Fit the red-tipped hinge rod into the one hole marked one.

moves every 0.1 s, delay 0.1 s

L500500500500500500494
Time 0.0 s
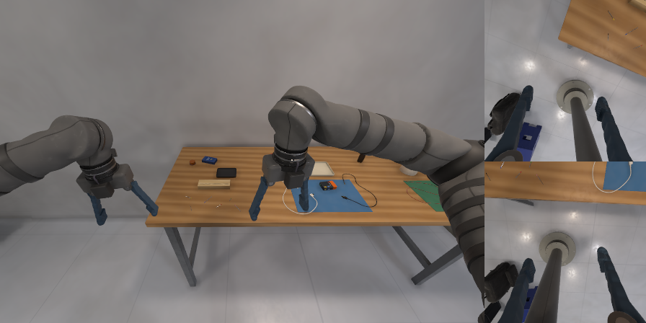C536 R524598325500600500598500522124e604554318 L418612331500600500597500522124e359562274

L505504505500501500500
L514509513500502500484
L525517524500503500500
L534523532500504500489
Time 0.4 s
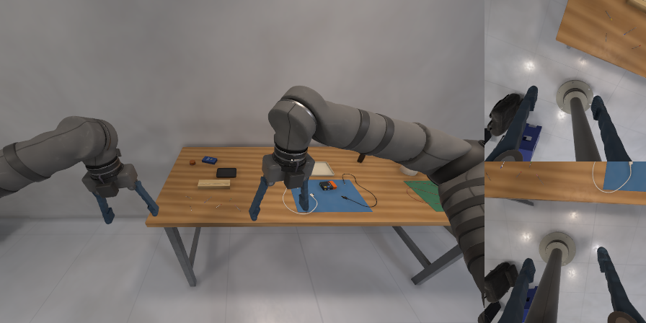C535 R524598325500600500598500522124e604554318 L421613334500600500598500521108e360562276

L540527538500505500500
L544528541500505500489
L546530543501506500500
L546531543501506500490e545526540
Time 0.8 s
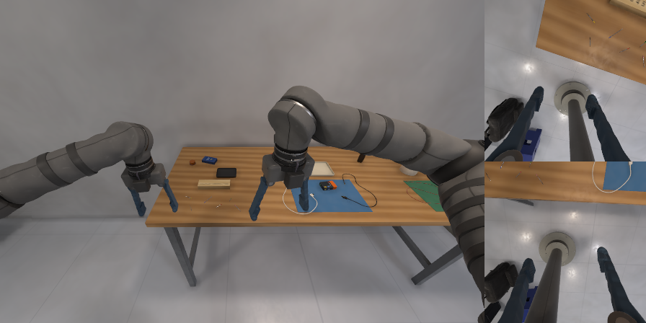C536 R524598325500600500598500522124e604554318 L434622346500600499599500516086e370567290

L545533542501506500500
L544534542501505500490
L544535541501505499500
L544535541502505499490
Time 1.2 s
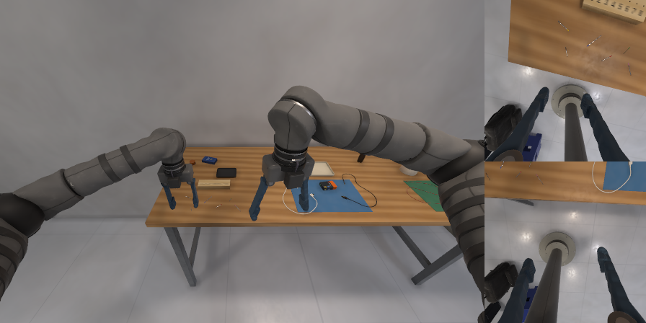C536 R524598325500600500598500522124e604554318 L449633361500600498600501509066e386575304

L543536541502506499500
L542537540502506500495
L539536537502505500500
L535536533502505500500
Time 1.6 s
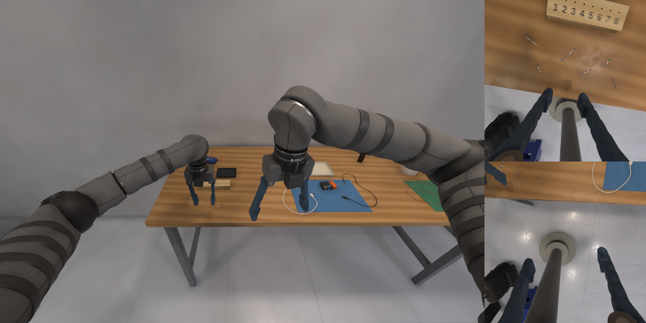C536 R524598325500600500598500522124e604554318 L463645374500600498600500502051e405583312

L528532527502504500500
L521528520502503500500
L513520512502502500500
hold
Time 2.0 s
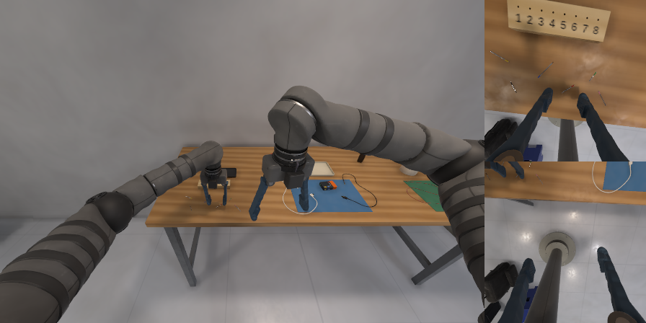C536 R524598325500600500598500522124e604554318 L472656383500600499600500498051e422588316

hold
hold
L500500501500500500460
L498502502500500500460
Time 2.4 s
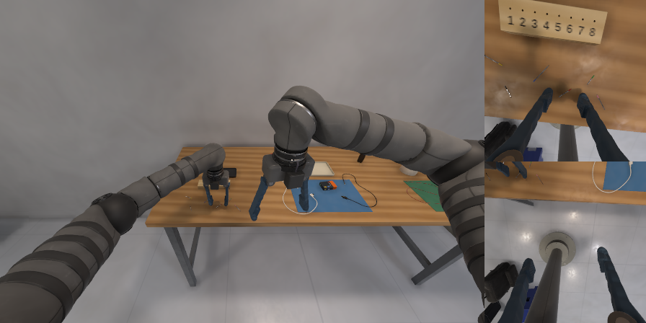C536 R524598325500600500598500522124e604554318 L473657384500600500600500497051e424589316

L497503504500501500460
L497504504
L497506504500501500460
L497507503500501500476
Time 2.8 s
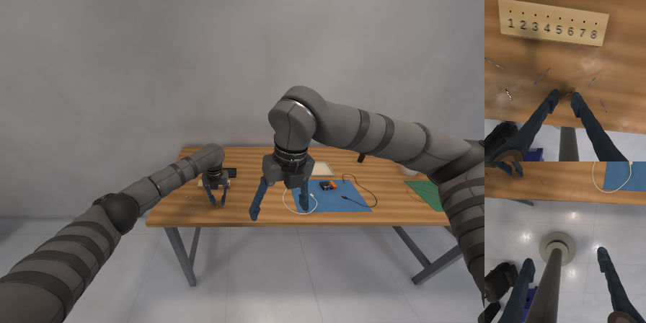C536 R524598325500600500598500522124e604554318 L472658385500600500600500497010e425589316

L497508503
L498510502
L500511500
L506508493
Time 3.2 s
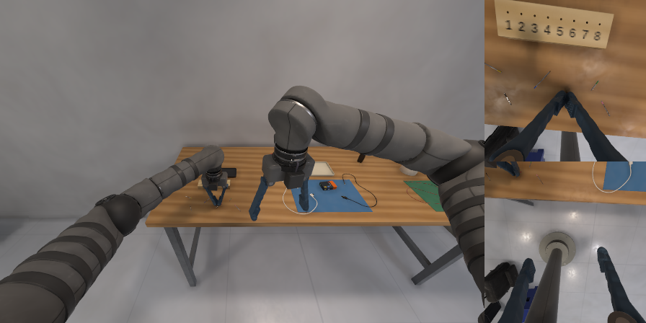C536 R524598325500600500598500522124e604554318 L472661386500600500600500496000e426590316

L512504487
L517502481
L518502480
L513498485
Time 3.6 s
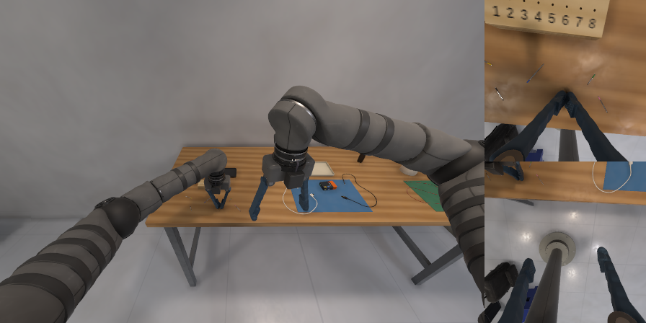C535 R524598325500600500598500522124e604554318 L475662382500600500600500496000e425592315

L506495493
L496494504
L489496512
L489503512
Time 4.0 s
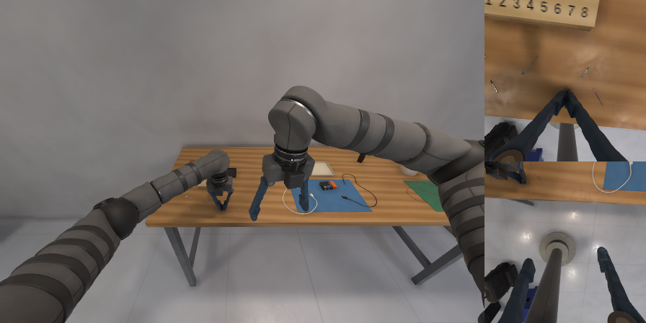C536 R524598325500600500598500522124e604554318 L477661380500600500600500496000e424592315

L494507507
L504507496
L512504487
L517502481
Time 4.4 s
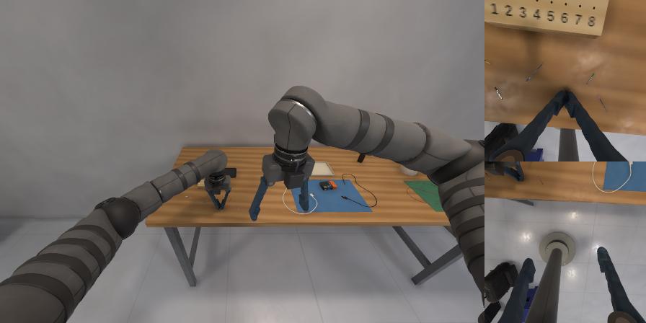C536 R524598325500600500598500522124e604554318 L475662381500600500600500496000e425592315

L518502480
L513498485
L506495493
L496494504
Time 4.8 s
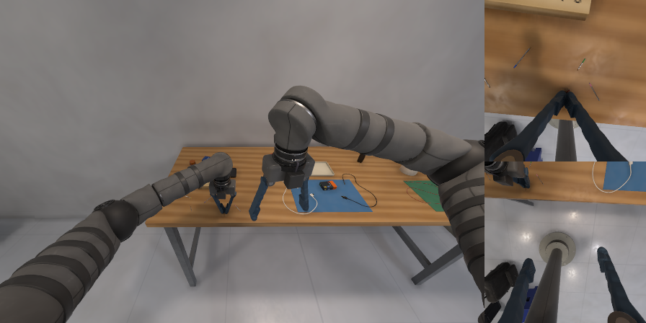C535 R524598325500600500598500522124e604554318 L481662376500600500600500496000e424593315

L489496513
L489503512
L495507506
L504507495
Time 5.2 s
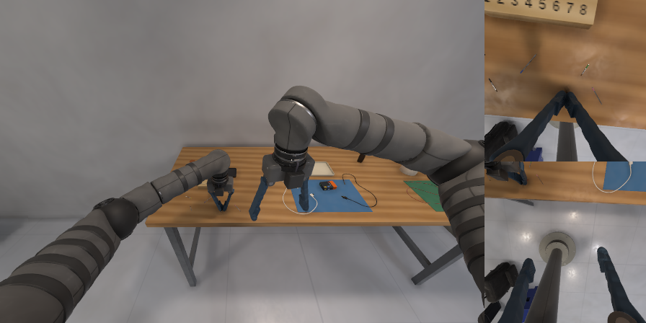C536 R524598325500600500598500522124e604554318 L478661379500600500600500496000e424592315

L511504487
L517503481
L518502480
L513498485
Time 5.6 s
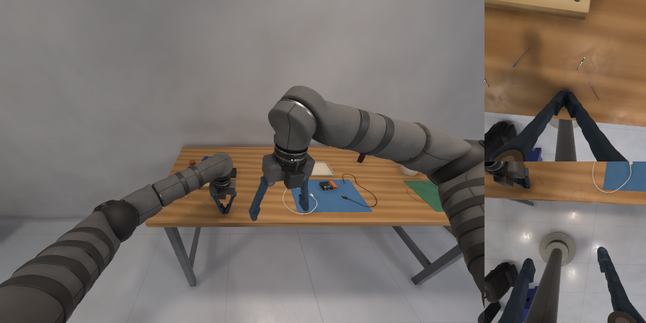C535 R524598325500600500598500522124e604554318 L482662375500600500600500496000e424593315

L506495493
L495494505
L489496513
L489502512
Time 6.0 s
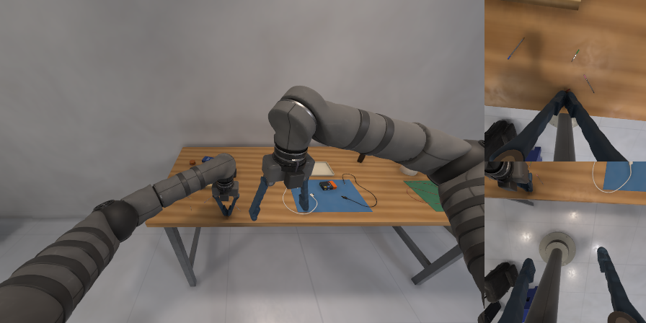C535 R524598325500600500598500522124e604554318 L483661373500600500600500496000e424593314

L495507506
L504507495
L511505487
L517502481
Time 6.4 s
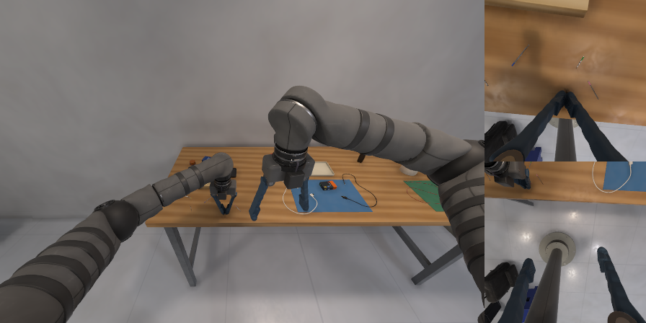C536 R524598325500600500598500522124e604554318 L482662375500600500600500496000e424593314

L517502480
L513498485
L506495493
L496494504
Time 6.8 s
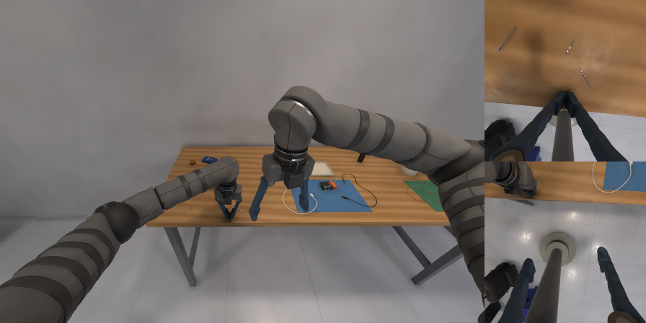C536 R524598325500600500598500522124e604554318 L487662369500600500600500496000e424594314

L488496513
L488502513
L494507506
L504507495
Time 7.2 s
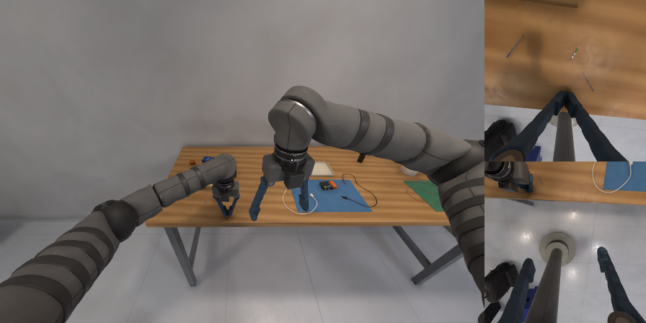C536 R524598325500600500598500522124e604554318 L484661372500600500600500496000e424593314

L512504487
L516502484
L516503483
L512503487
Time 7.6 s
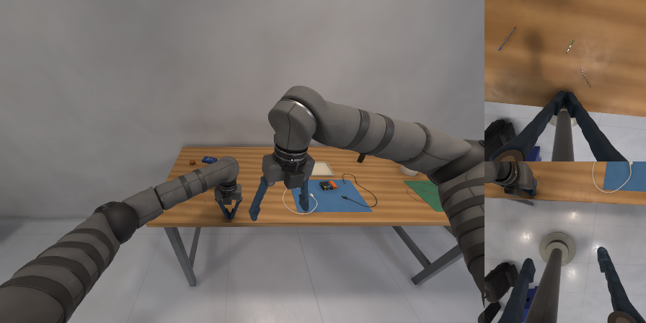C535 R524598325500600500598500522124e604554318 L487662369500600500600500496000e424594314

L508502491
L504498495
L501494498500502500540
L497491503500508500540
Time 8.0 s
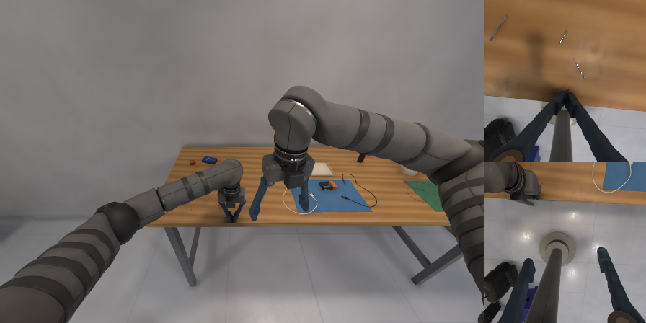C536 R524598325500600500598500522124e604554318 L490662366500600500600500496000e424595314

L494490506500516500540
L495492506500522500536
L497494504500523500500
L499496502500517500500
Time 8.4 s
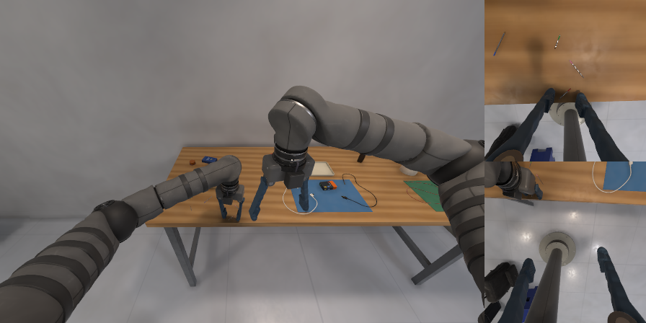C536 R524598325500600500598500522124e604554318 L488659367500600500597500478042e424593314

hold
hold
hold
hold
L500501500500507500468
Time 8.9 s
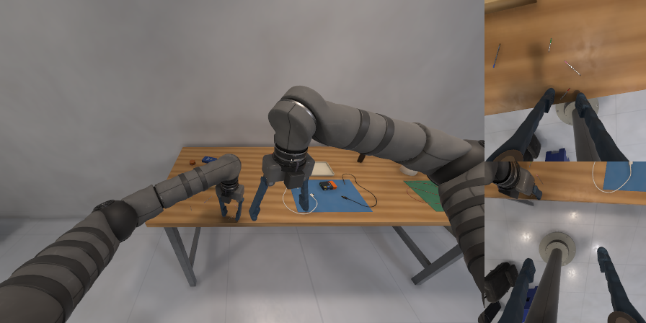C536 R524598325500600500598500522124e604554318 L488658368500600500594500467042e424593314

L500502500500514500500e502506498
L500504500500519500500
L500504500500521500500
L500505500500521500500
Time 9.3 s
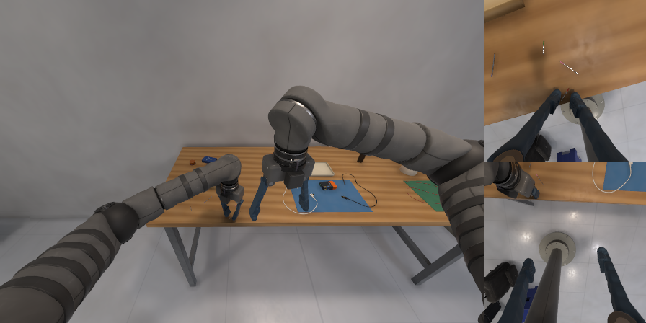C536 R524598325500600500598500522124e604554318 L488659368500600500588500453010e424595314

L500506500500521500500
L500506501500521500500
L500507501500520500500
L500507501500515500500
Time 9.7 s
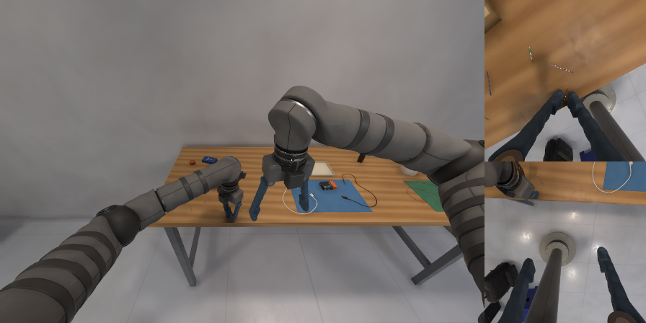C536 R524598325500600500598500522124e604554318 L488661368500600500574500433010e425596313

L500508499500508500490
L500508499
L500508498
L500510498
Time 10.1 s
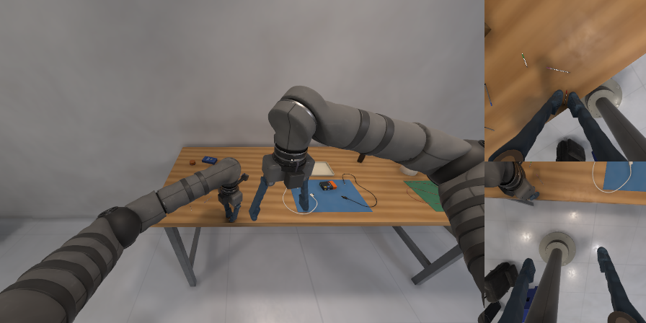C535 R524598325500600500598500522124e604554318 L488662368500600500567500425007e425598313

L499510498
L499510498500504500500
L499510498500508500500
L499510498500512500500
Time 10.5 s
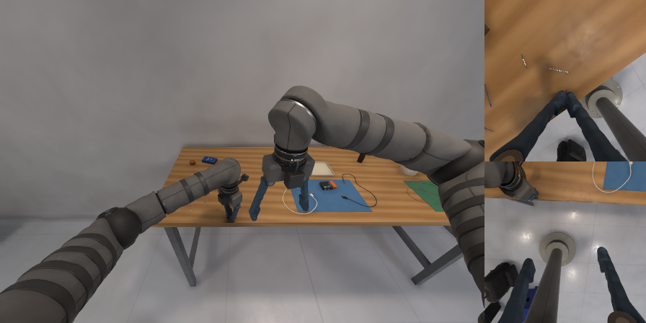C535 R524598326500600500598500522124e604554318 L488663368500600500565500424000e425598313

L499510498500516500500
L499510499499519500500
L499510499499522500500
L498510499500525501500
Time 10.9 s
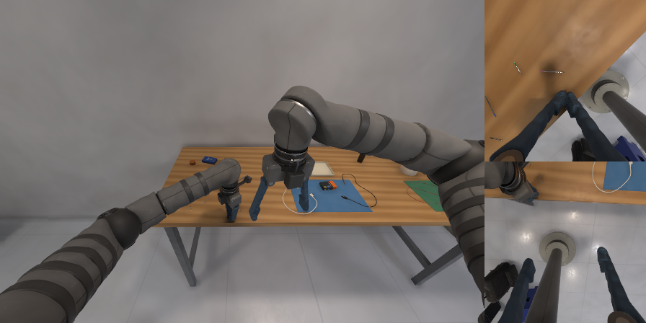C535 R524598326500600500598500522124e604554318 L488663368500600500550500413000e425598313

L498510499500528500500
L498510499500531500500
L499510499499533500500
L499510499500535501500
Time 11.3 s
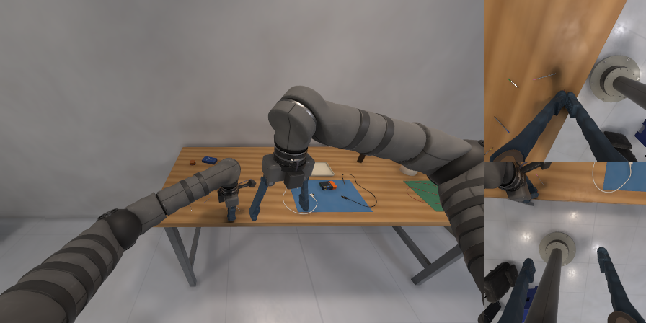C535 R524598326500600500598500522124e604554318 L488663368501600500520500402000e425599312

L499510499500536501500
L499510498500536501500
L499510498499536501500
L499510497499536500500
